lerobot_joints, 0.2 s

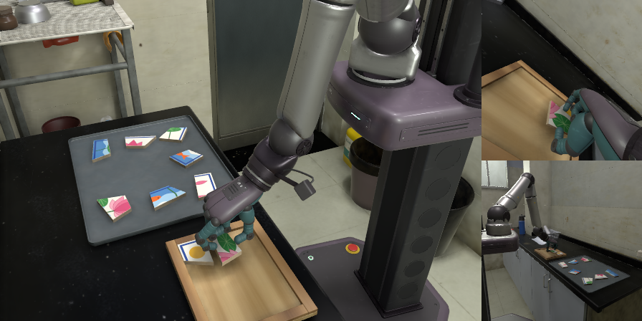R joints -42 51 -11 124 18 -35 9, 454 199 37, 12 1 -99, 98 18 12, 21, tips 16 22 107, 17 71 107, 6 45 63, -10 43 56, -22 42 51. Torso joints 681. Base. Camera 577 775 623, -22 -80 -56, -96 27 -1
{"j1.pos": -42.4, "j2.pos": 50.6, "j3.pos": -11.4, "j4.pos": 123.8, "j5.pos": 18.5, "j6.pos": -34.7, "j7.pos": 8.6, "grip.pos": 22, "thumb_x.pos": 16.1, "thumb_y.pos": 22.2, "thumb_z.pos": 106.6, "index_x.pos": 16.9, "index_y.pos": 71.3, "index_z.pos": 107.2, "middle_x.pos": 6.2, "middle_y.pos": 45.0, "middle_z.pos": 62.6, "ring_x.pos": -10.2, "ring_y.pos": 43.0, "ring_z.pos": 56.0, "little_x.pos": -21.9, "little_y.pos": 42.2, "little_z.pos": 51.0, "t1.pos": 681.2, "forward.pos": 0.0, "left.pos": 0.0, "turn_left.pos": 0.0}

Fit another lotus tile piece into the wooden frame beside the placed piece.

{"j1.pos": -41.9, "j2.pos": 52.4, "j3.pos": -10.9, "j4.pos": 123.4, "j5.pos": 18.8, "j6.pos": -36.9, "j7.pos": 9.8, "grip.pos": 6, "thumb_x.pos": 16.0, "thumb_y.pos": 29.1, "thumb_z.pos": 104.5, "index_x.pos": 17.8, "index_y.pos": 65.2, "index_z.pos": 105.0, "middle_x.pos": 6.2, "middle_y.pos": 45.0, "middle_z.pos": 62.5, "ring_x.pos": -10.4, "ring_y.pos": 43.3, "ring_z.pos": 55.7, "little_x.pos": -21.3, "little_y.pos": 41.5, "little_z.pos": 51.6, "t1.pos": 681.2, "forward.pos": -0.1, "left.pos": 0.1, "turn_left.pos": 0.0}
